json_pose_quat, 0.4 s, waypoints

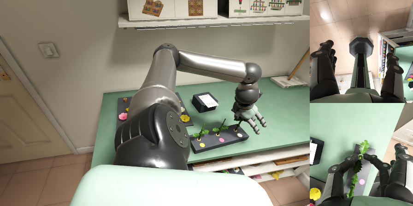R -343 -593 135, -40 -30 -86, -63 78 2, 11, tips 0 -17 145, 23 84 142, 0 12 146, -23 84 142. L 484 33 334, 0 0 -100, 0 -100 0, 126, tips 0 76 145, 23 -74 147, 0 -74 147, -23 -74 147. Base. Head -86 41. Camera 58 -87 644, 5 -75 -65, -100 -7 0
{"right": {"position": [-0.343, -0.593, 0.135], "rotation": [0.250, 0.326, -0.909, 0.077], "gripper": 0.011, "thumb": [0.000, -0.017, 0.145], "index": [0.023, 0.084, 0.142], "middle": [0.000, 0.012, 0.146], "ring": [-0.023, 0.084, 0.142]}, "left": {"position": [0.484, 0.033, 0.334], "rotation": [0.001, -1.000, 0.000, 0.001], "gripper": 0.126, "thumb": [0.000, 0.076, 0.145], "index": [0.023, -0.074, 0.147], "middle": [0.000, -0.074, 0.147], "ring": [-0.023, -0.074, 0.147]}, "base": [0.000, 0.000, 0.000], "head": [-1.498, 0.710]}

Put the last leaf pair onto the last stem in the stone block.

{"right": {"position": [-0.343, -0.593, 0.125], "gripper": 0.000, "thumb": [0.000, -0.012, 0.144], "middle": [0.000, 0.005, 0.144]}, "left": {"rotation": [0.001, -1.000, 0.000, 0.002]}, "base": [0.000, 0.000, 0.001]}
